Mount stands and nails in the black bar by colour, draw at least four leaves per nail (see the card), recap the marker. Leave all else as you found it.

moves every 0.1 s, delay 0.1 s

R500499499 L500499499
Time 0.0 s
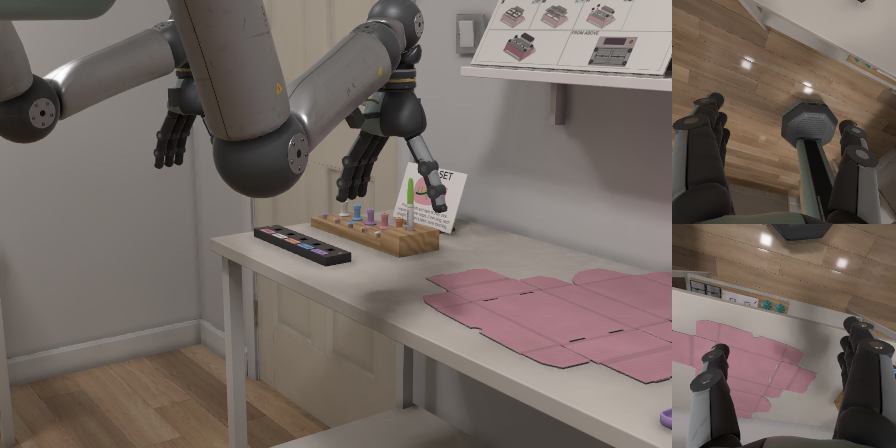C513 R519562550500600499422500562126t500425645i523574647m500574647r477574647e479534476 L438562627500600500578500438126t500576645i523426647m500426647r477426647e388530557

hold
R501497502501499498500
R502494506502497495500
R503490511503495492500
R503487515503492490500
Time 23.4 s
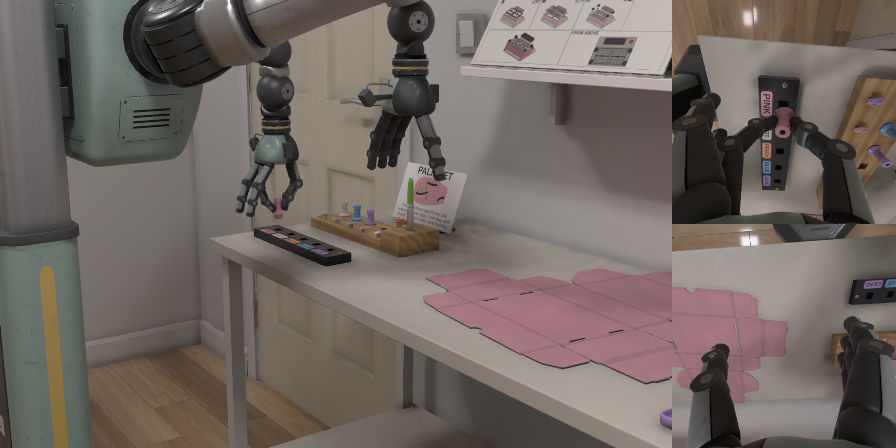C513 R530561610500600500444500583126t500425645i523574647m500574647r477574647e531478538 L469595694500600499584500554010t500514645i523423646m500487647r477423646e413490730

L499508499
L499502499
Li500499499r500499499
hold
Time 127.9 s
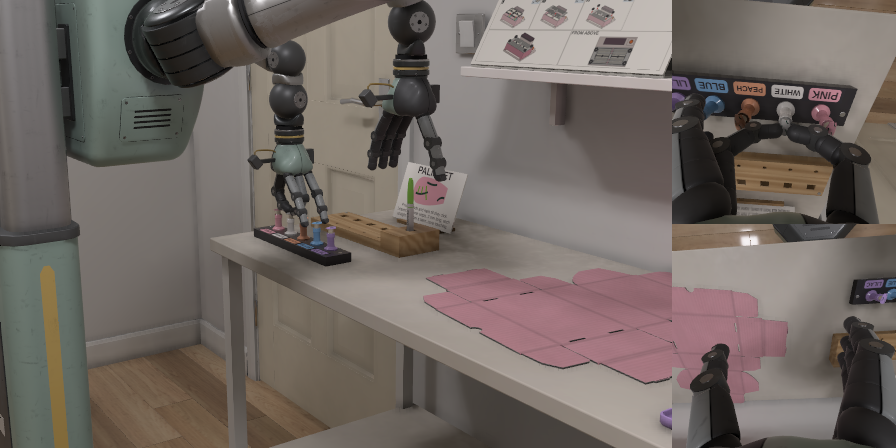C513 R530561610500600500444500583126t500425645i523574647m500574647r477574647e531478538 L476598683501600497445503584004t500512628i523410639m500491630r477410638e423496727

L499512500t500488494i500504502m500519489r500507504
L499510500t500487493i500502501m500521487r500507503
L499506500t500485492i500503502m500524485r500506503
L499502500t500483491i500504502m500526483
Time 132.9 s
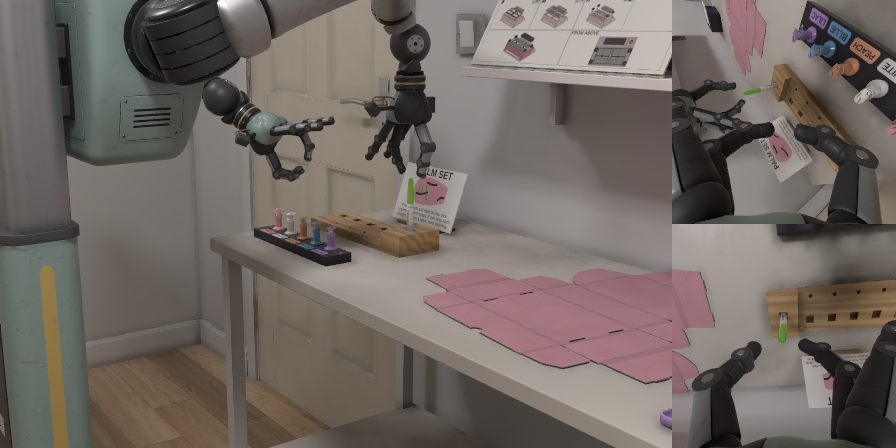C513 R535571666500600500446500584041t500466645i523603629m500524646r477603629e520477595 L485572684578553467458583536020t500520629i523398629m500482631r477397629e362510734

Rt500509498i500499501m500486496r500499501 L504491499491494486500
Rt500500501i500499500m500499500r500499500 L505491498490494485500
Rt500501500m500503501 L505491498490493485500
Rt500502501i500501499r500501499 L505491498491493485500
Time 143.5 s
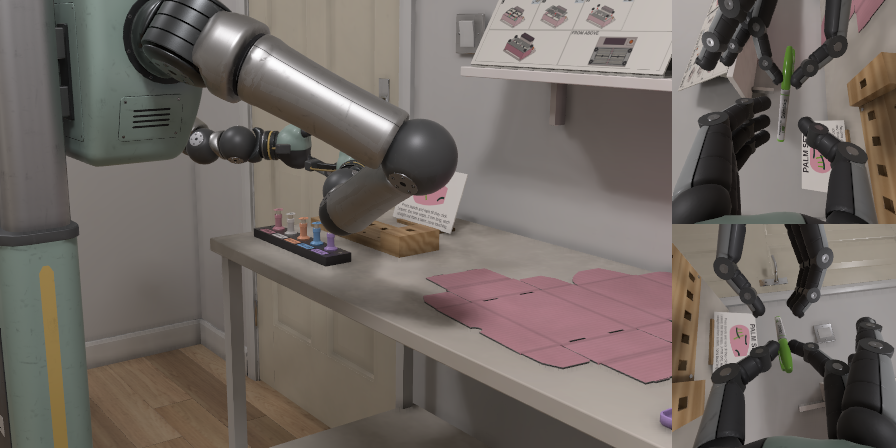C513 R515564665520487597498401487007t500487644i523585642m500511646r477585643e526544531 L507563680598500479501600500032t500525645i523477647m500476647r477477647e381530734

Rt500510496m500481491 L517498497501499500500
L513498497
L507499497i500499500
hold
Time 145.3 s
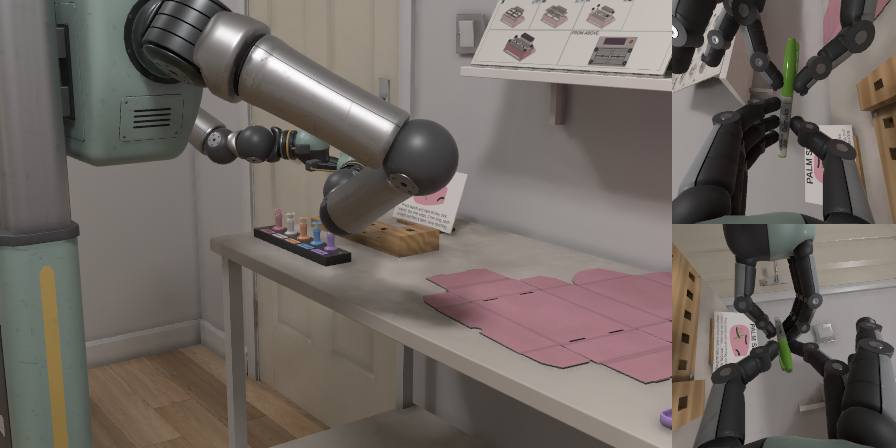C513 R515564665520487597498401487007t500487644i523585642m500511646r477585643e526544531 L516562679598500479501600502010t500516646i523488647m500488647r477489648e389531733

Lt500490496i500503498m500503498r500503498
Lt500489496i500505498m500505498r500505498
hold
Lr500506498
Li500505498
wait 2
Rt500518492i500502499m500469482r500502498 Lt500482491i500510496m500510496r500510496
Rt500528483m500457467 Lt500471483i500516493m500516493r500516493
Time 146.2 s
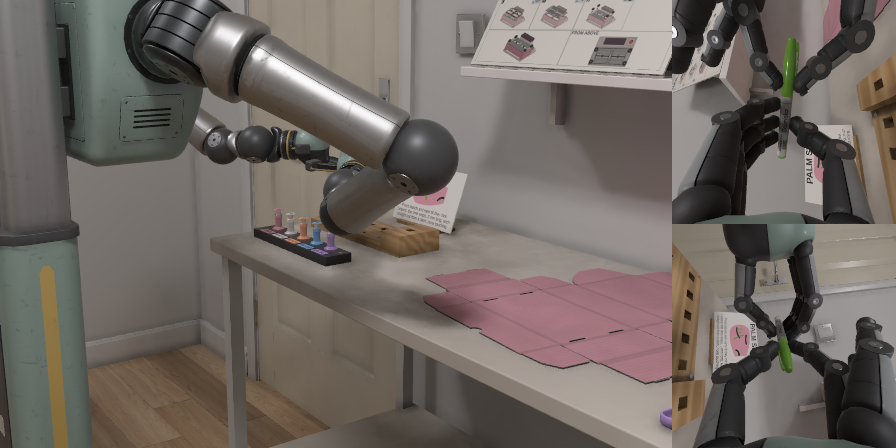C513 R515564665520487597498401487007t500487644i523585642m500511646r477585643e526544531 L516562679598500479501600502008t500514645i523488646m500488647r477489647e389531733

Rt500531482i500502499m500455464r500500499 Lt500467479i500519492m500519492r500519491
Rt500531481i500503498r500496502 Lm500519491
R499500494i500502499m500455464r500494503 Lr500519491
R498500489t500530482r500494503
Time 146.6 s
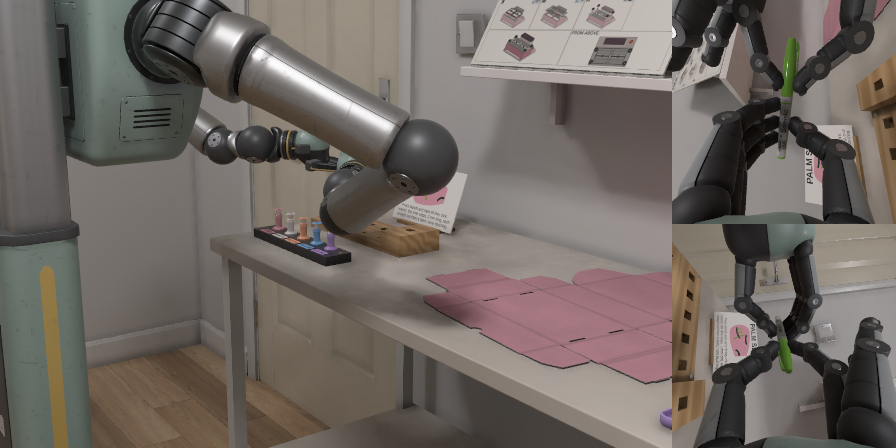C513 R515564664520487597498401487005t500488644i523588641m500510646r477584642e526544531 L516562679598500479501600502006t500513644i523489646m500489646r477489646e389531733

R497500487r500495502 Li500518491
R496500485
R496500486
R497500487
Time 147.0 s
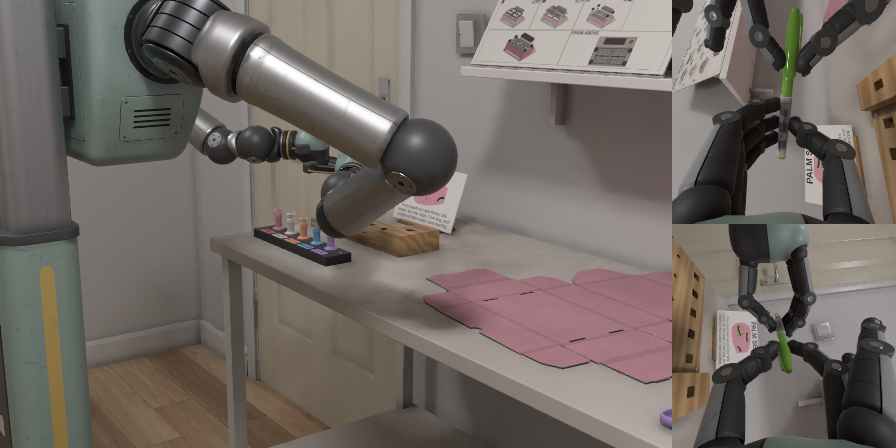C513 R514564659521487597498401487005t500488644i523589640m500510646r477578645e525544527 L516562679598500479501600502006t500512644i523489646m500489646r477489646e389531733

R497499484
R496500480
R495500480
R496500483e498494489
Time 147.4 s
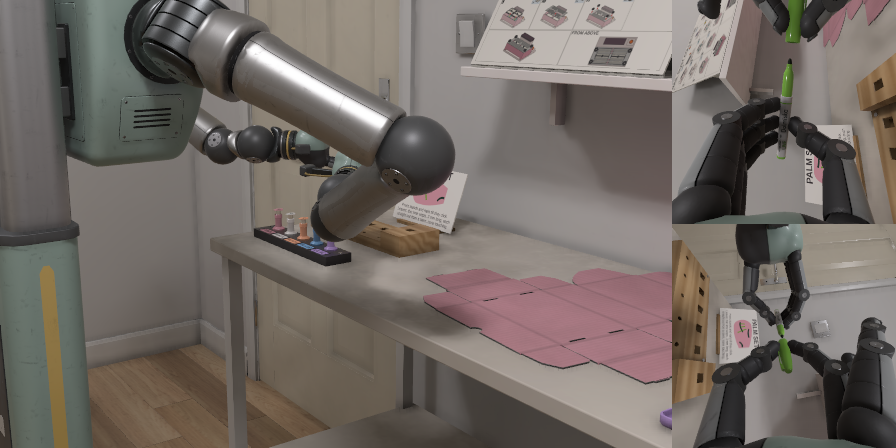C513 R513564652520487597498401487005t500488644i523589640m500510646r477578645e523542521 L516562679598500479500600502006t500512644i523489646m500489646r477489646e389531733

R497500490
R499499496
hold
R499499500
R500499500 L498499499501500500500
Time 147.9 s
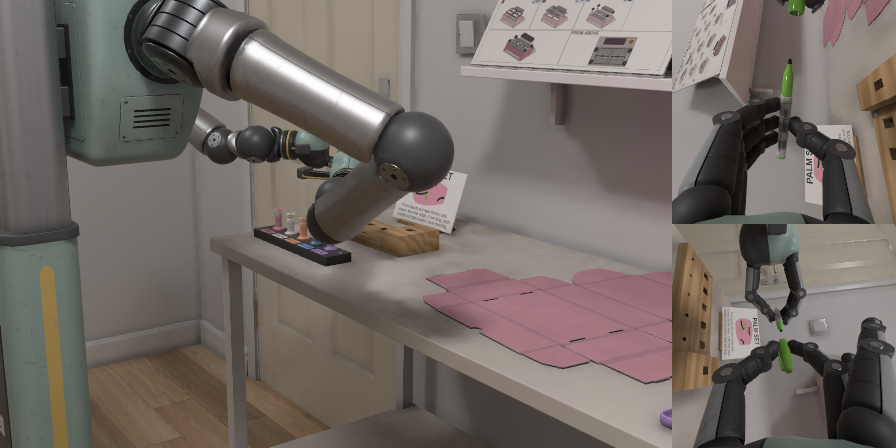C513 R512564649520487597498401487005t500488644i523589640m500510646r477578645e522541517 L516562679598500479500600502006t500512644i523489646m500489646r477489646e389531733

R504499497495499500500 L495500500505503499500
R508499495489498500500 L491501502510507499500
R512499492484497501500 L487502503515510499500
R515499491481497501500 L484503503518512499500
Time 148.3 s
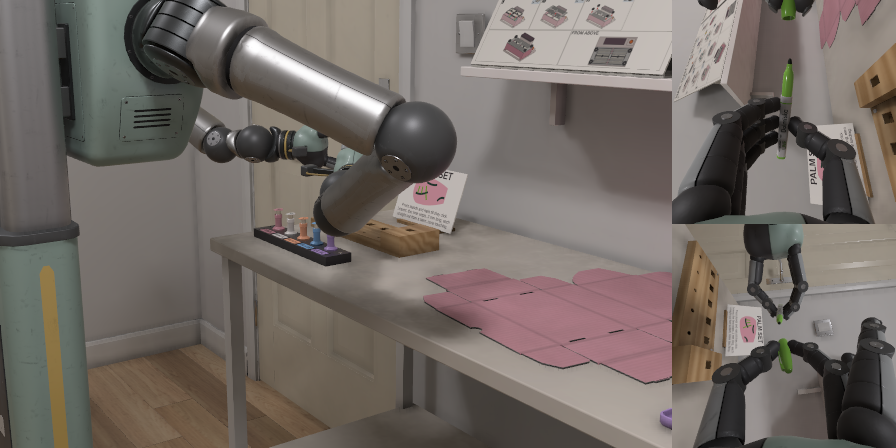C513 R514564648519494598499400494005t500488644i523589640m500510646r477578645e523536514 L514563679597501475502600509006t500512644i523489646m500489646r477489646e387529734

R517498490479497501500 L483503504520513499500
R517499490478497501500 L483503504520513499500
R518499490478497501500 L483503504520514499500
R517500491478496501500 L483503503520514499500
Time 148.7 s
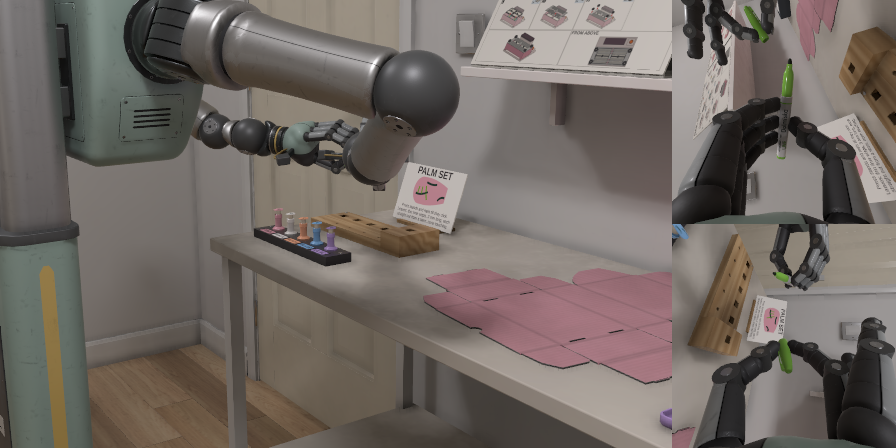C513 R521565644515524596500403524005t500488644i523589640m500510646r477578645e522520504 L507565680591509459508593537006t500512644i523489646m500489646r477489646e379522736

R518500491478496500500 L483503503520513499500
R518500490478497500500 L484503503520513499500e493483501
R517500490478497501500 L484503503520514499500e495483501
R518501491478497501500 L484502503520513499500e495482501
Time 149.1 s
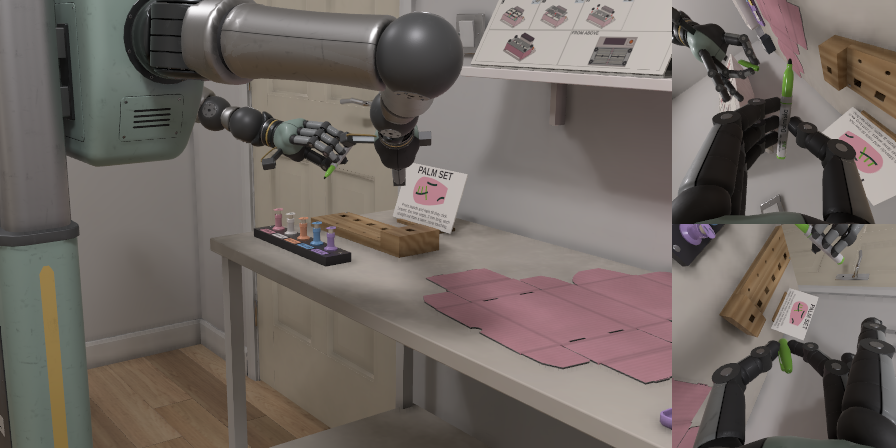C513 R528565640510549587500413549005t500488644i523589640m500510646r477578645e523510504 L500566681583519447518580557006t500512644i523489646m500489646r477489646e374515736

R518501491477497501500e516476531 L483502503520513499500
R517500491477497501500e516475535 L483502502520514499500
R517500491478498501500e514475537 L484503502520514499500
R517500492478497501500e513477541 L484503502520513499500
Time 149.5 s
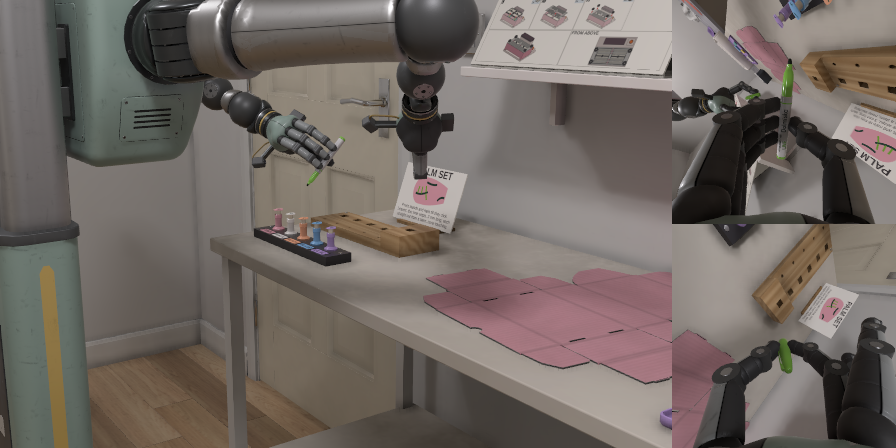C513 R537566635505577564498436577005t500488644i523589640m500510646r477578645e529500515 L492568683570537439535556575006t500512644i523489646m500489646r477489646e372507736

R518500492478497500500e511477544 L483502502521513499500
R517500492478497500500 L483502501520513499500
R516501492478497501500 L483503501520513499500
R515501493480497501500e502476549 L484503501520513499500
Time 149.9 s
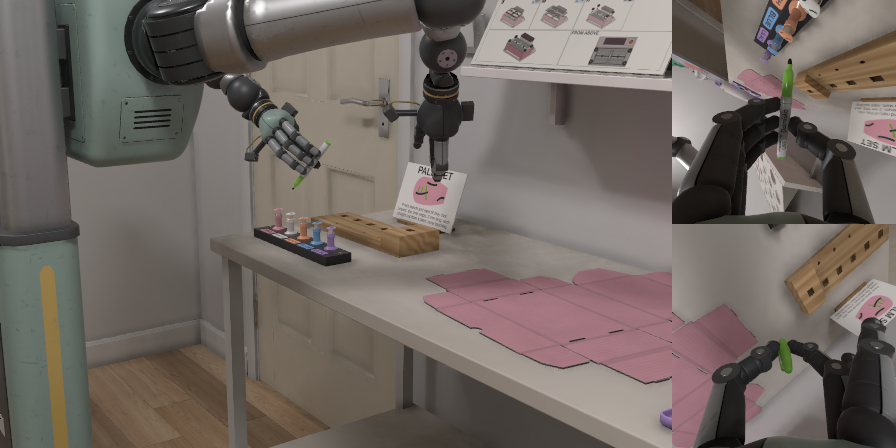C513 R545567631501593536496464593005t500488644i523589640m500510646r477578645e533491532 L485570684559554440551532580006t500512644i523489646m500489646r477489646e370502736

R513500494483498500500e499477542 L484502502520514499500
R510499495488499500500e496479533 L484503501519513500500t500469481i500519491
R504500496494499500500 L488509500515509500500
R501499498498500499500 L492514499510506500500e507504501
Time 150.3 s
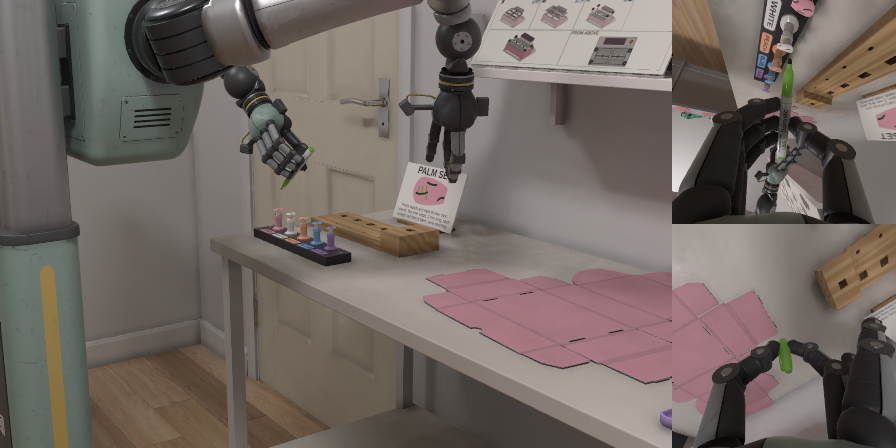C513 R550567629499599512493488599005t500488644i523589640m500510646r477578645e533481549 L478572686550569448567507574006t500513644i523489646m500489646r477489646e370497735

L496517498505503500500e506509502
L499516499
L499510500
hold
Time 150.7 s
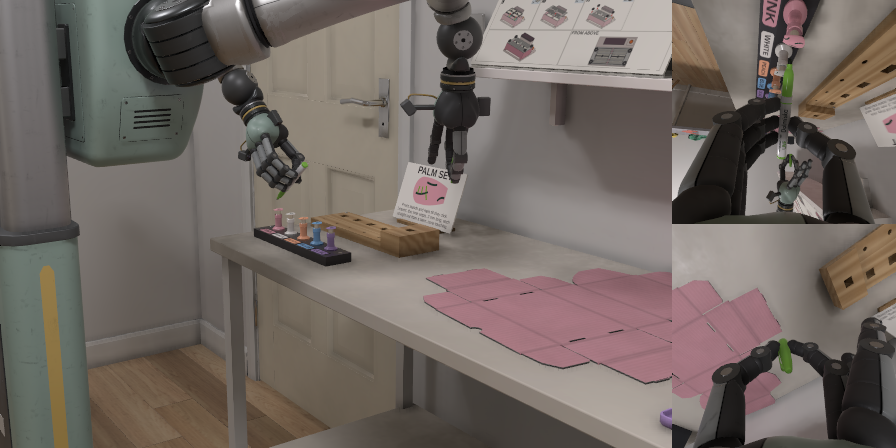C513 R551567628499599510493490599005t500488644i523589640m500510646r477578645e533480551 L476579685547574452571501570006t500513644i523489646m500489646r477489646e372499736

hold
hold
hold
R500500499 L500499499
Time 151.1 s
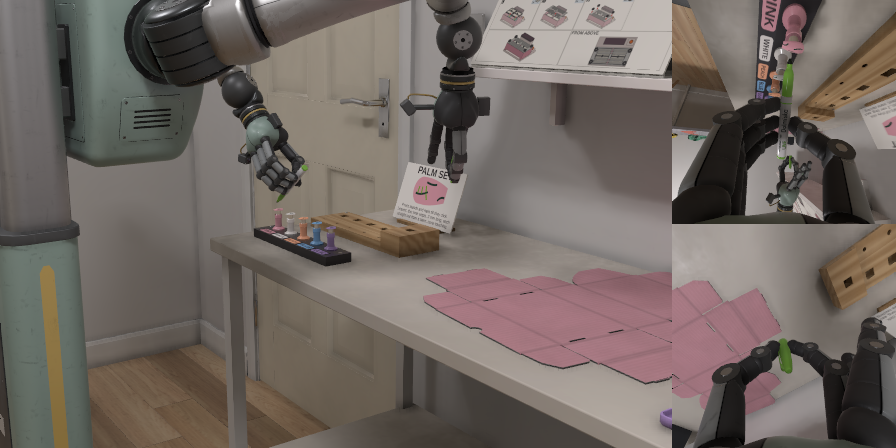C513 R551567628499599510493490599005t500488644i523589640m500510646r477578645e533480551 L476580686547574452571501570006t500513644i523489646m500489646r477489646e372500736

R500501498
hold
hold
hold
L500502505496500496500
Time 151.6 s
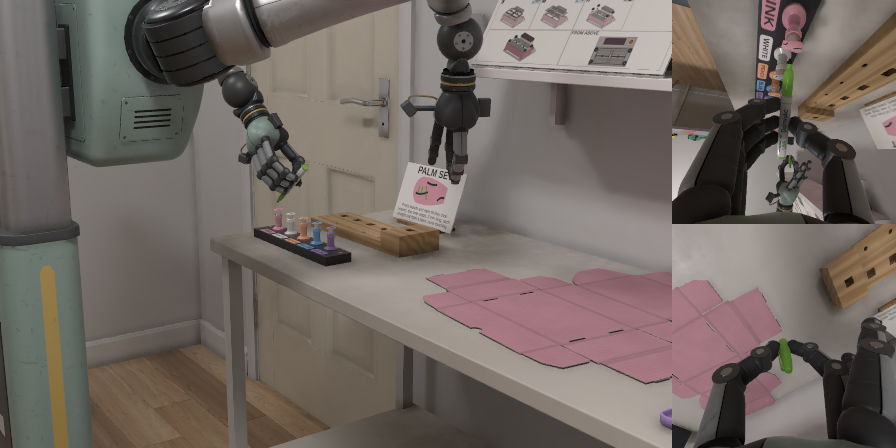C513 R551567628499599510493490599005t500488644i523589640m500510646r477578645e533480551 L476580686547574452571501570006t500513644i523489646m500489646r477489646e372500736

L500505511493500492500
L499504509495500493500
L499500503498500497500
hold
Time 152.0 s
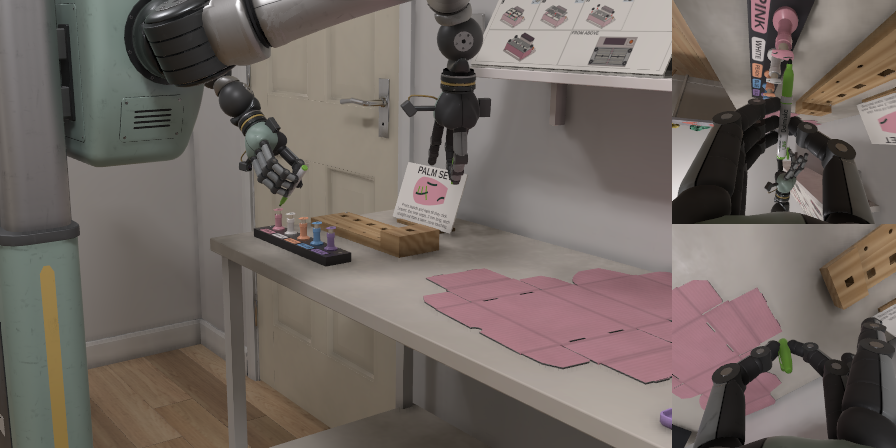C513 R551567628499599510493490599005t500488644i523589640m500510646r477578645e533480550 L476582689552567447571500570006t500513644i523489646m500489646r477489646e368503735

hold
hold
hold
L500500498
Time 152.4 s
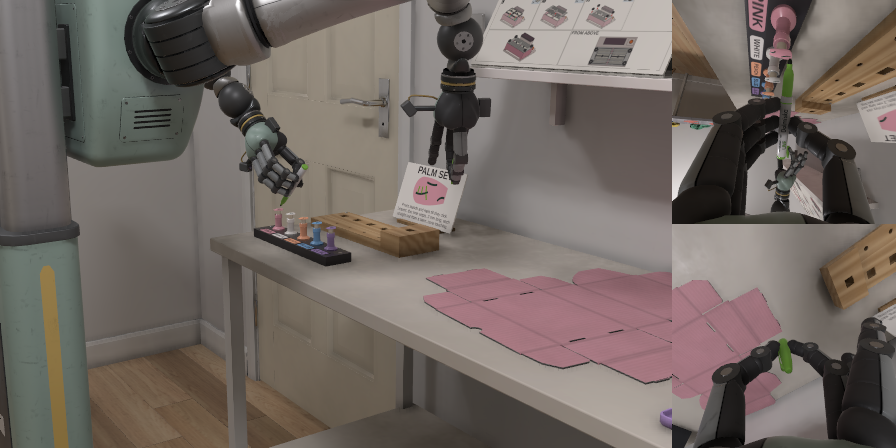C513 R551567628499599510493490599005t500488644i523589640m500510646r477578645e533480551 L477581689553566447571500570006t500513644i523489646m500489646r477489646e368503735

L500501497
L501503497
L502503497
L502502497
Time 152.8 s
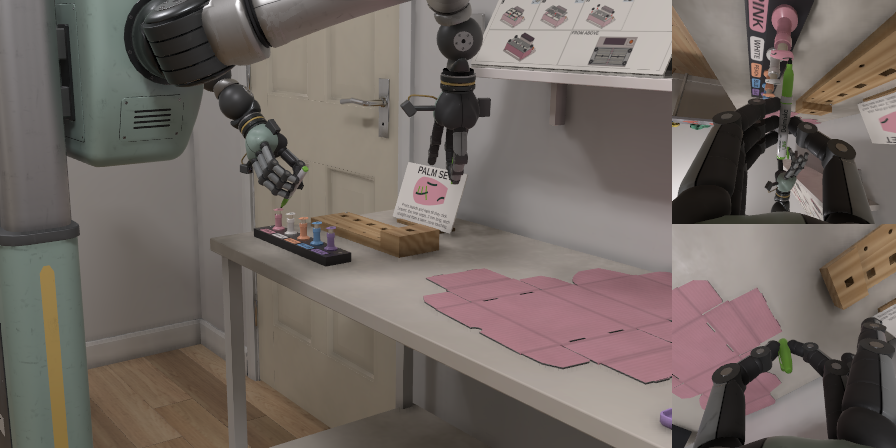C513 R551567628499599510493490599005t500488644i523589640m500510646r477578645e533480551 L477583688553566447571500570006t500513644i523489646m500489646r477489646e369503736

L501500497
L501500497
hold
L500499498t500470482i500519491m500519491r500520490
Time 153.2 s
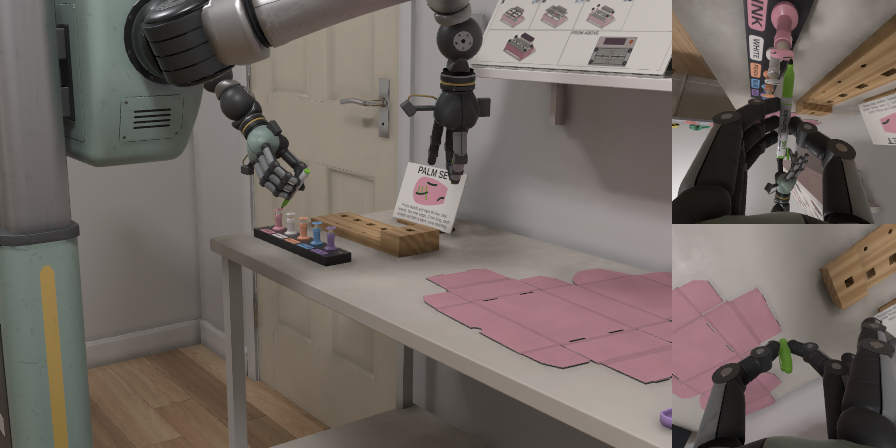C513 R551567628499599510493490599005t500488644i523589640m500510646r477578645e533480551 L478583688553567447571500570006t500513644i523489646m500489646r477489647e370503736

L499497499
L498496501
L498496501
L497497501
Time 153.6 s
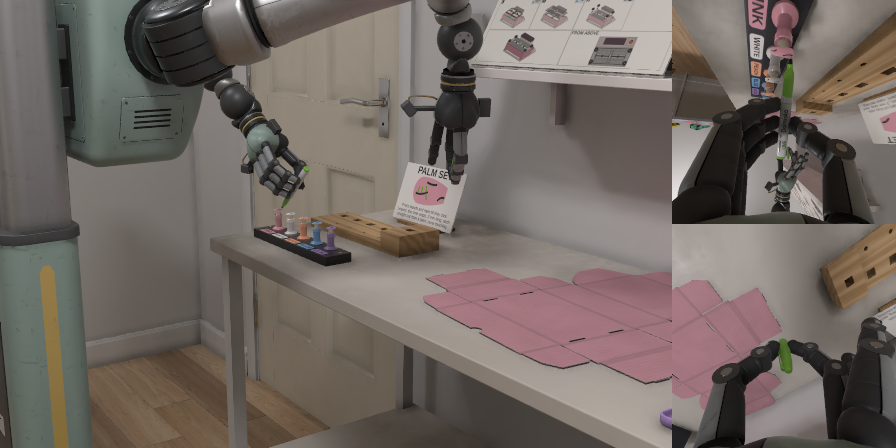C513 R551568628499599510493490599005t500488644i523589640m500510646r477578645e533480551 L477582688553566447571500570006t500513644i523489646m500489646r477489646e369503736

L496499500
L498502498
L500503497
L501502497
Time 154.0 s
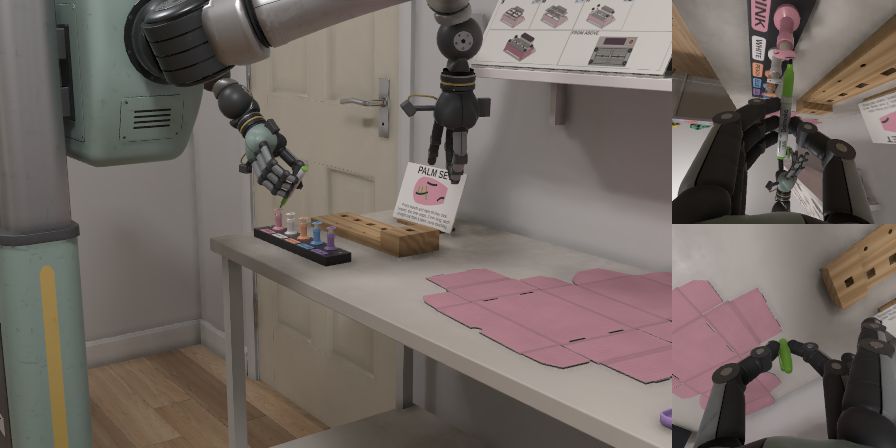C513 R551567628499599510493490599005t500488644i523589640m500510646r477578645e533480551 L477582688553566447571500570006t500513644i523489646m500489646r477489646e368504736

L501500497
L501500497
hold
L500499499
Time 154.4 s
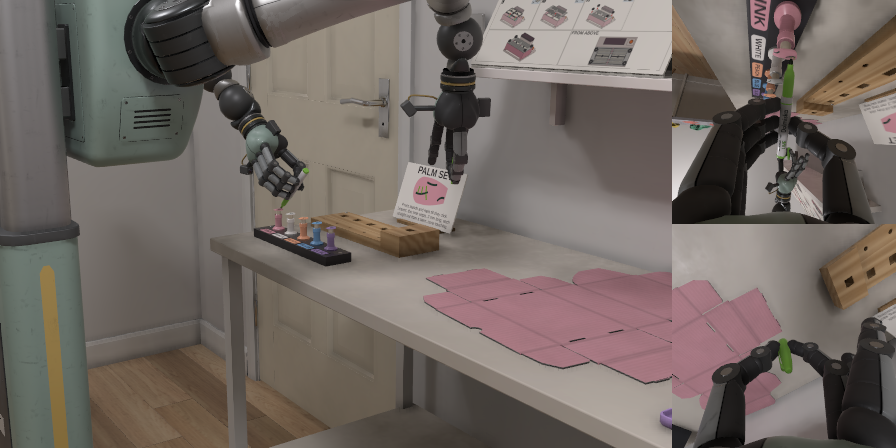C513 R551567628499599510493490599005t500488644i523589640m500510646r477578645e533480551 L477583687553566447571500570006t500513644i523489646m500489646r477489647e369504736

L499497500
L498496500
L498496500
L497497500
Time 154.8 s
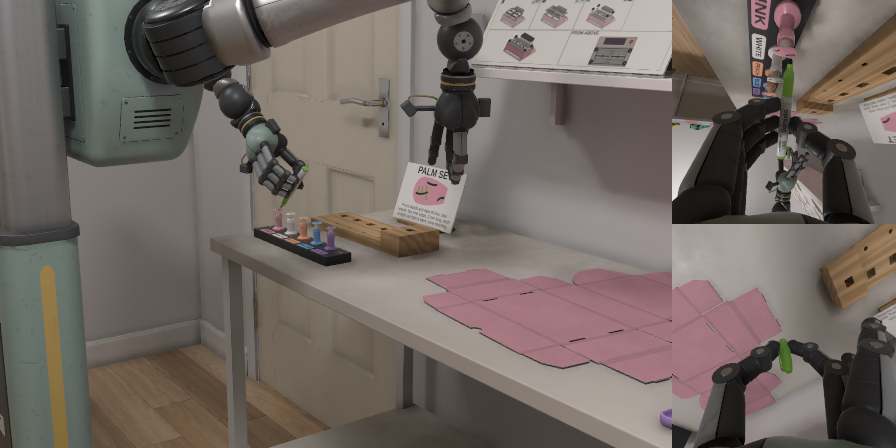C513 R551567628499599510493490599005t500488644i523589640m500510646r477578645e533480551 L477582687553566447571500570006t500513644i523489646m500489646r477489646e369504736

L496499499
L498502498
L500503498
L501502498
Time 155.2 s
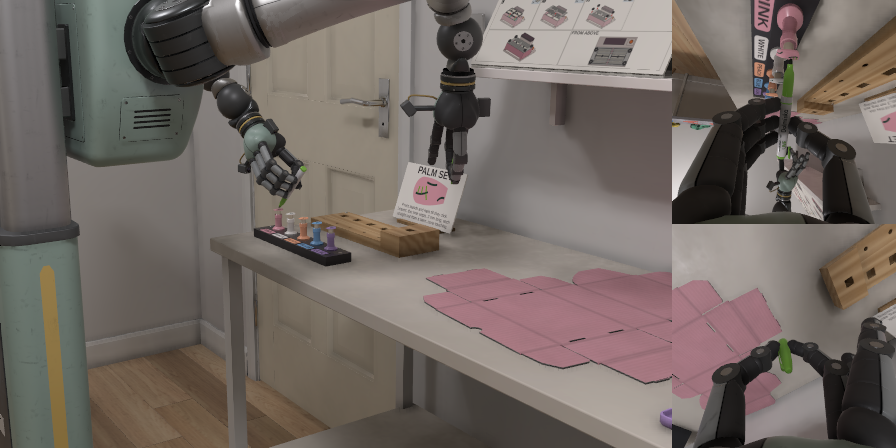C513 R551567628499599510493490599005t500488644i523589640m500510646r477578645e533480551 L476582687553566447571500570006t500513644i523489646m500489646r477489646e368504735

Rm500455463 L501501498
L501501497
L501500497
L500499498
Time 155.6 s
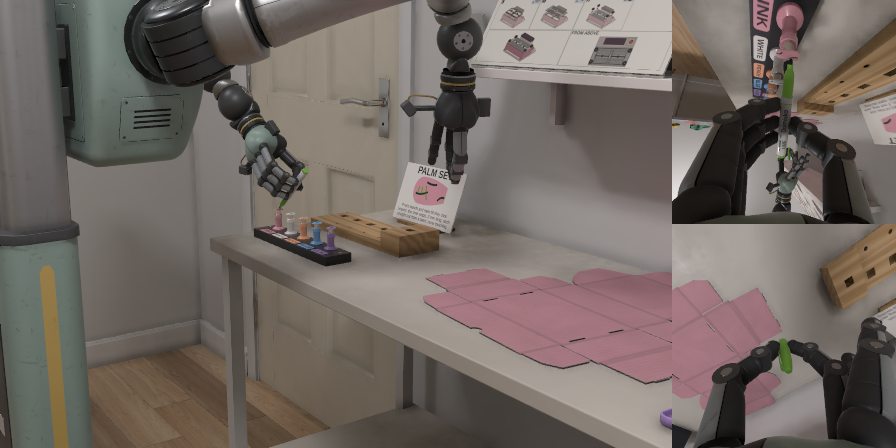C513 R551567628499599510493490599005t500488644i523589640m500510645r477578645e533480551 L477583687553566447571500570006t500513644i523489646m500489646r477489647e369504736

L499497500
L498496501
L497496501500499499500
L496496501499495498500
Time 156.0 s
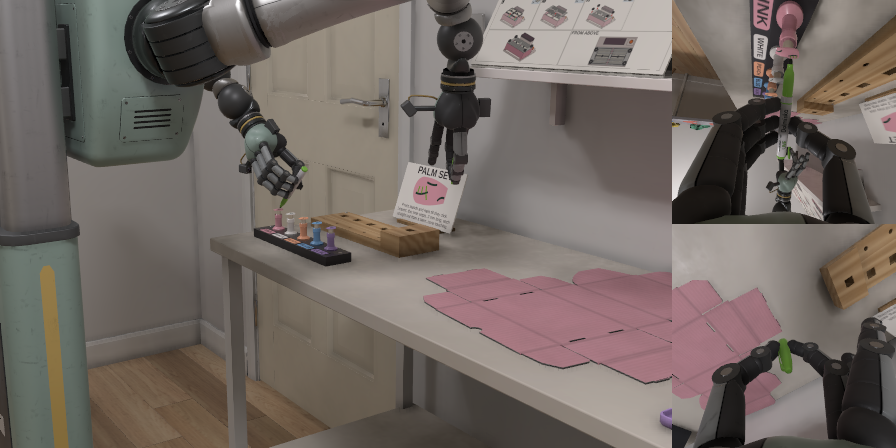C513 R551568628499599510493490599005t500488644i523589640m500510645r477578645e533480551 L476582687553566447571500570006t500513644i523489646m500489646r477489646e368504736

L495497502498490497500
L494498502497488496500
L494498502496488496500
L495498502497488495500
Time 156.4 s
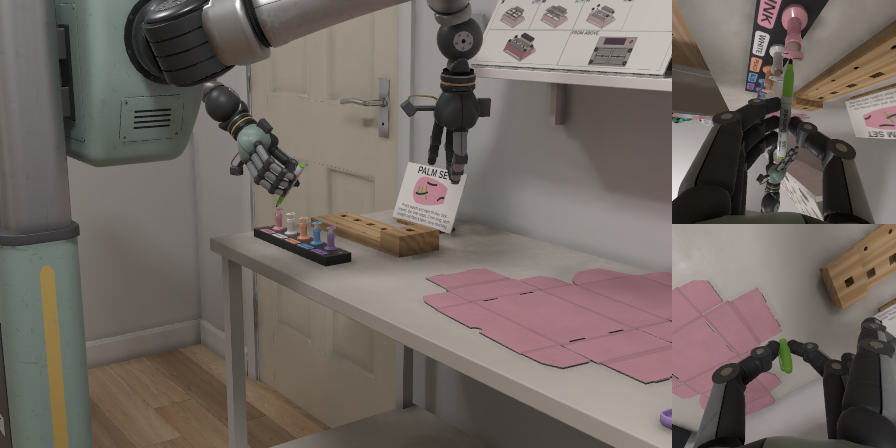C513 R551567628499599510493490599005t500488644i523589640m500510645r477578645e533480551 L475581688563562453560500580006t500513644i523489646m500489646r477489646e361506734

L495499502497488496500
L496499501498493498500
L498499500
hold
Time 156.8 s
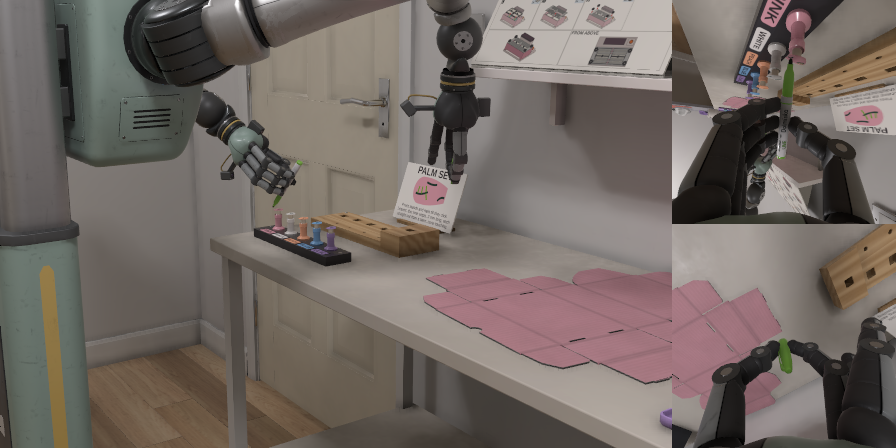C513 R551567628499599510493490599005t500488644i523589640m500510645r477578645e533480551 L473581690571557459549500587006t500513644i523489646m500489646r477489646e353509731

hold
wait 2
L500500499
L502502498
L503503498
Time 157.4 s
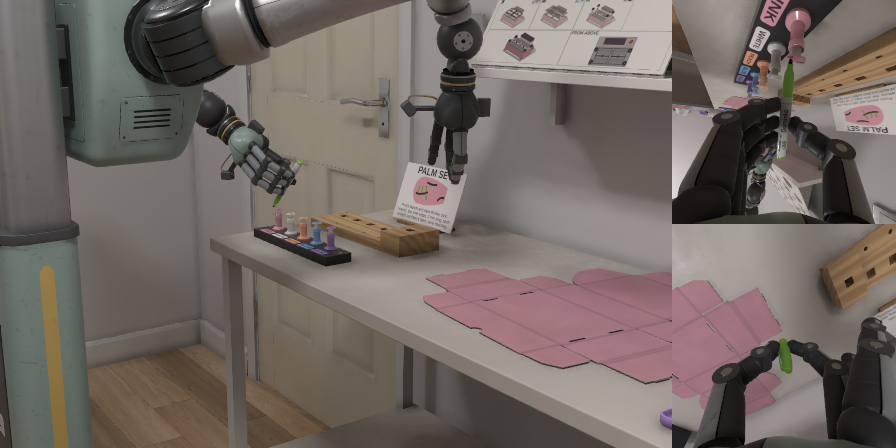C513 R551567628499599510493490599005t500488644i523589640m500510645r477578645e533480551 L473581690571557459549500587006t500513644i523489646m500489646r477489646e353509731

L502502498
L501500498
L501499498
L502499498
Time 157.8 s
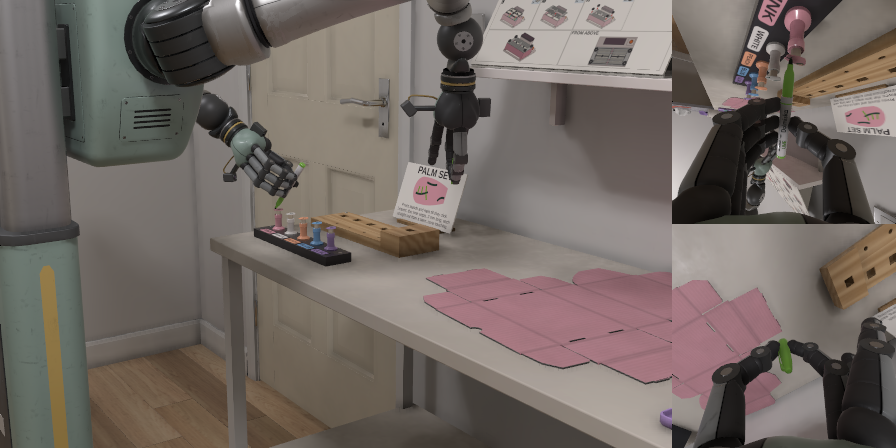C513 R551567628499599510493490599005t500488644i523589640m500510645r477578645e533480551 L474582689571557459550500587006t500513644i523489646m500489646r477489647e355509732

L501499499
L498498499
L497496500
L497496500
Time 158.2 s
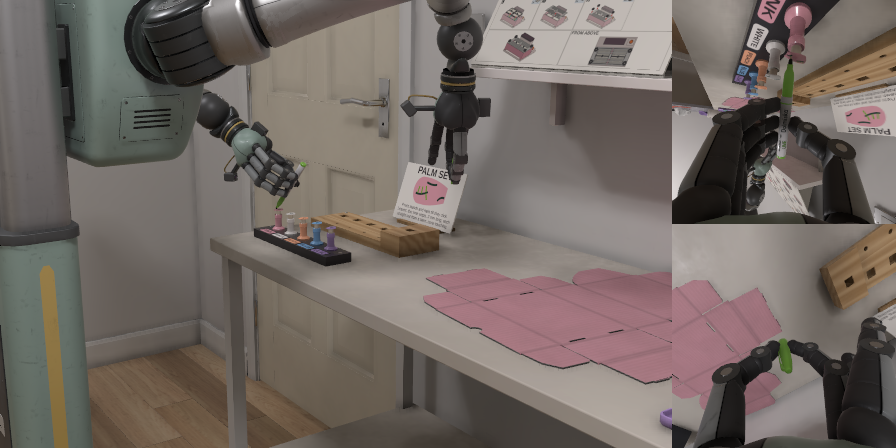C513 R551567628499599510493490599005t500488644i523589640m500510645r477578645e533480551 L475581689571558459550500587006t500513644i523489646m500489646r477489646e355509732

L496498499
L496500499
L499502498
L502503497
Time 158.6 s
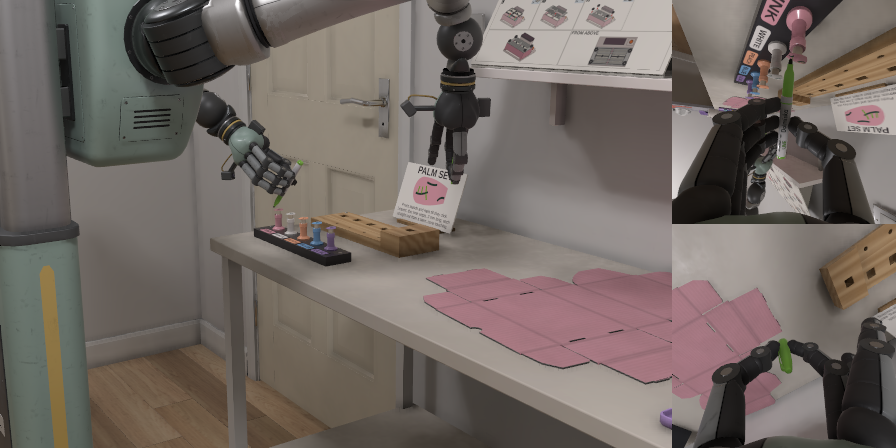C513 R551567628499599510493490599005t500488644i523589640m500510645r477578645e533480551 L473581689571558459549500587006t500513644i523489646m500489646r477489646e353509731

L502502496t500470483i500519490m500520490r500521489
L501500497
L501500497
L502500498
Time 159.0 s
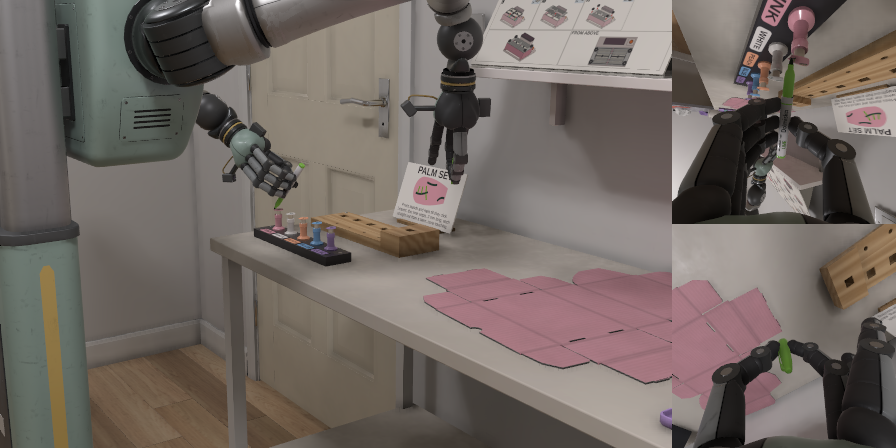C513 R551567628499599510493490599005t500488644i523589640m500510645r477578645e533480551 L474582688571558459550500587006t500513644i523490646m500489646r477489646e354509732

L500499499
L499497500
L498496500
L498496500
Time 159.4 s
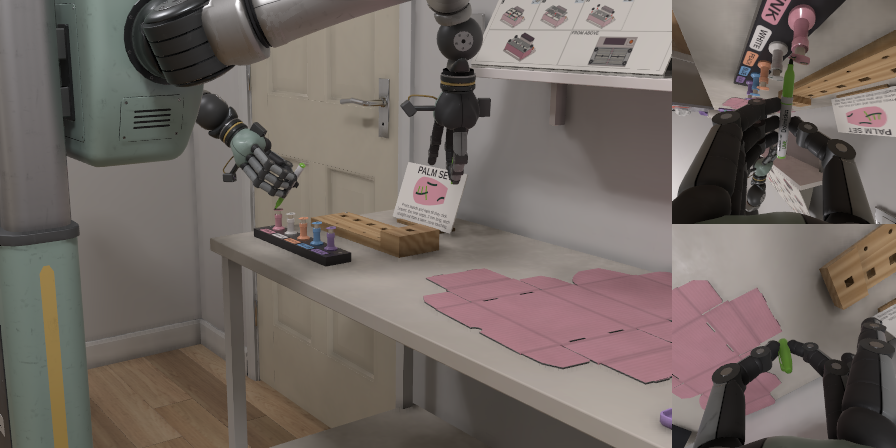C513 R551567628499599510493490599005t500488644i523589640m500510645r477578645e533480551 L474582688571558459550500587006t500513644i523489646m500489646r477489646e355509732

L500497498503505503500
L504498496505510506500
L506498495506512508500
L506500495507512508500
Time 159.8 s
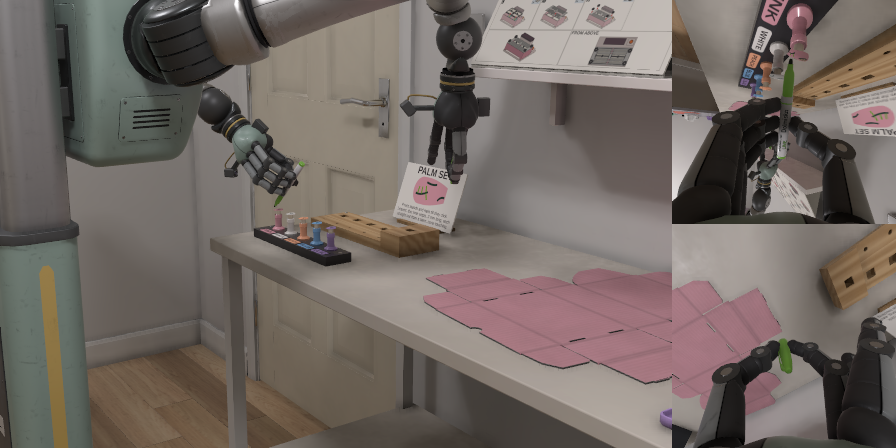C513 R551567628500599510493490599005t500488644i523589640m500510645r477578645e533480551 L475581688565562456556499583006t500513644i523489646m500489646r477489646e358507733

L505499495507513508500
L503499496506512508500e533485506
L502498497504507505500e523489503
L500499498
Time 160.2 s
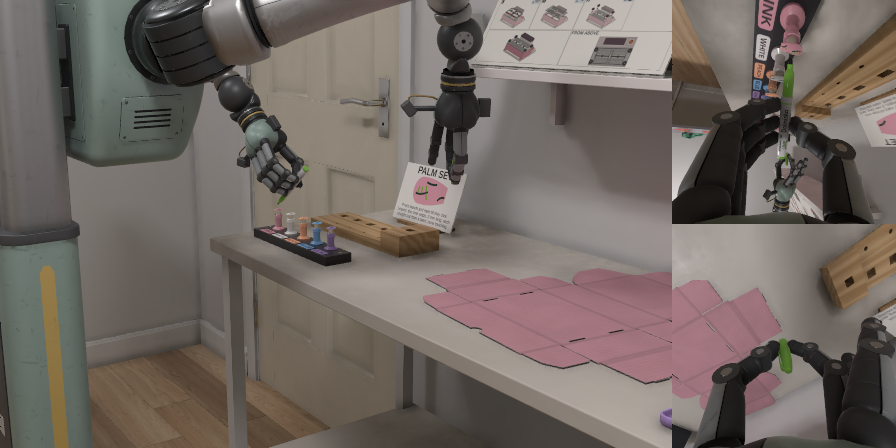C513 R551567628499599510493490599005t500488644i523589640m500510645r477578645e533480551 L476581686549573452570500571006t500513644i523489646m500489646r477489646e371502736

hold
hold
L504498493
L509497485
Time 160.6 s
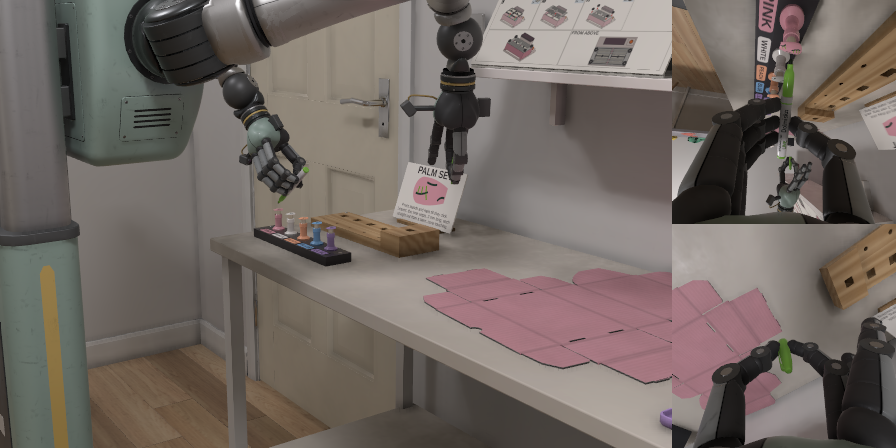C513 R551567628499599510493490599005t500488644i523589640m500510645r477578645e533480550 L476581686547574453571500570006t500513644i523489646m500489646r477489646e373501736

L511498480
L512500479
L511501482
L508501486
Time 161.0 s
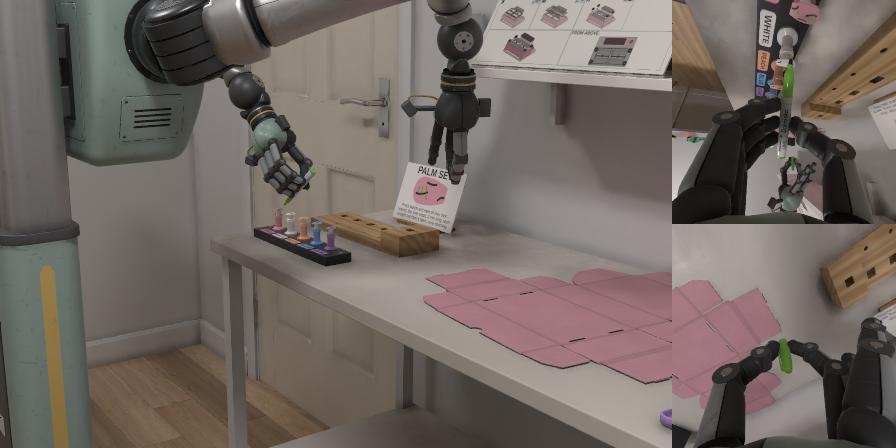C513 R551568628499599510493490599005t500488644i523589640m500510645r477578645e533480551 L481581679547575452571500570006t500513644i523489646m500489646r477489646e380501737

L504501492e511498500
Le506497500
hold
hold
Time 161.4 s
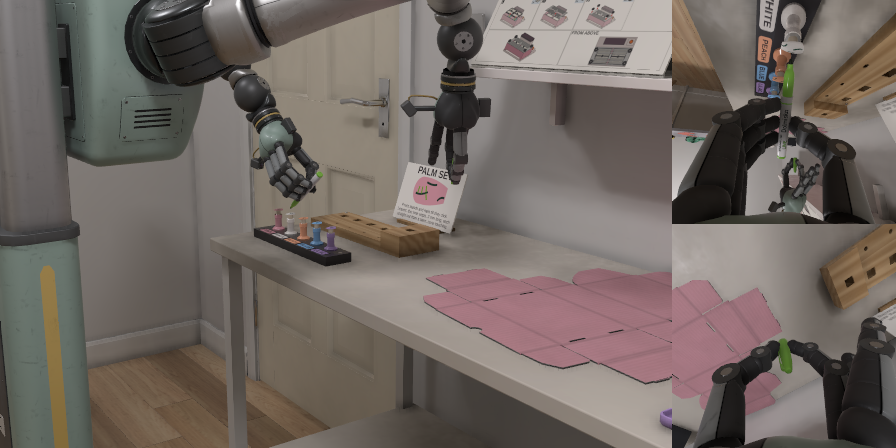C513 R551568628499599510493490599005t500488644i523589640m500510645r477578645e533480551 L484581675547574453571500570006t500513644i523489646m500489646r477489646e384500737

L499500507495497496500
L499501513492494492500
L498501510494495494500
hold
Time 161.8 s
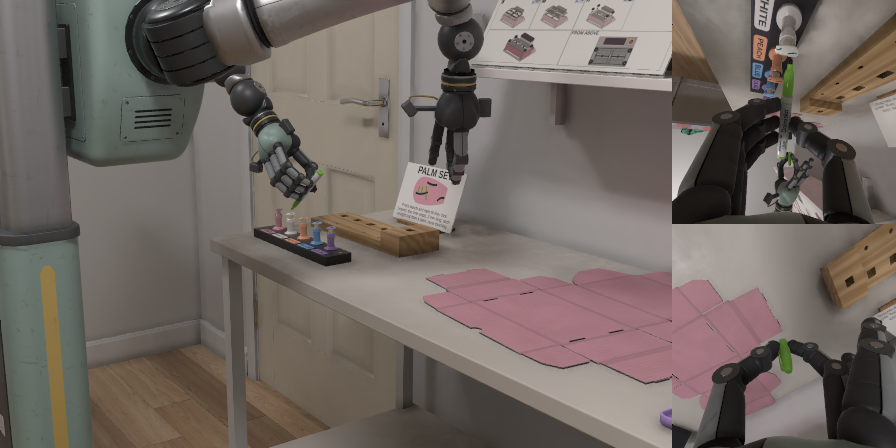C513 R551568628499599510493490599005t500488644i523589640m500510645r477578645e533480550 L484582678553569450568500573006t500513644i523489646m500489646r477489646e378503737

L500499499500500499500
hold
hold
L499500499
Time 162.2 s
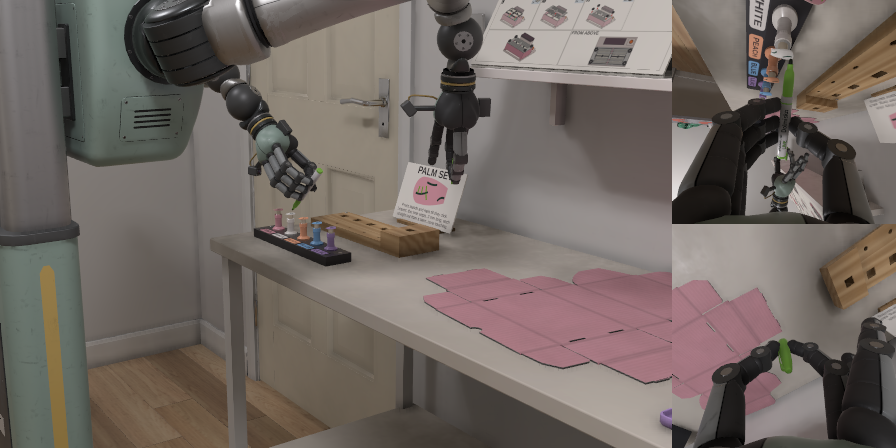C513 R551568628499599510493490599005t500488644i523589640m500510645r477578645e533480551 L484582679555566450567500574006t500513644i523489646m500489646r477489646e376504737

L499501499
L501502498i500518491
L502503497
L501502497
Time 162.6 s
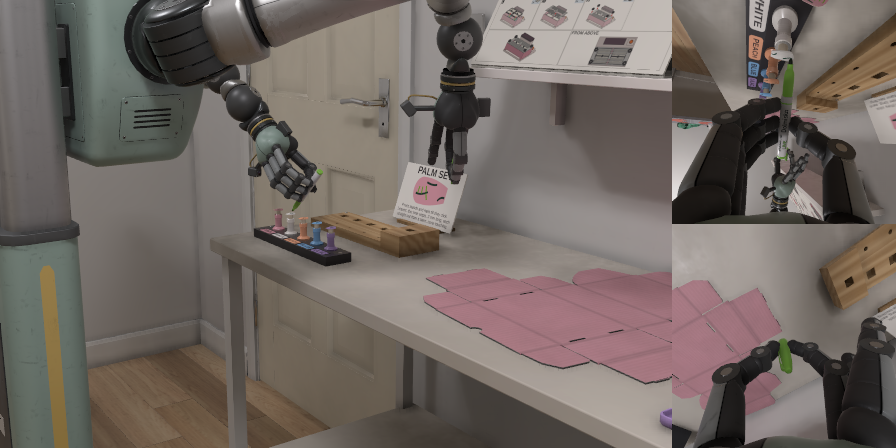C513 R551567628499599510493490599005t500488644i523589640m500510645r477578645e533480551 L484582678555566450567500574006t500513644i523489646m500489646r477489646e377505737

L501500497
L501500497
L501500497
L499499499
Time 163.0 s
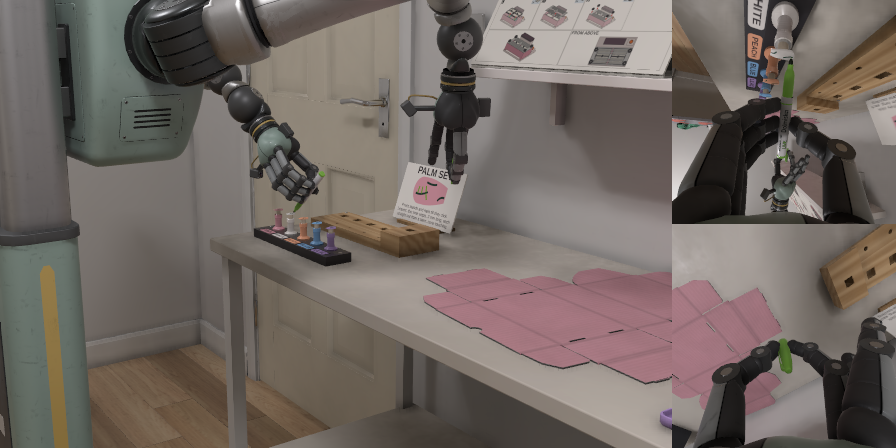C513 R551567628499599510493490599005t500488644i523589640m500510645r477578645e533480551 L485583678555567450567500574006t500513644i523490646m500489646r477489646e378505737

L498497500
L498496501
L498496501
L497497500
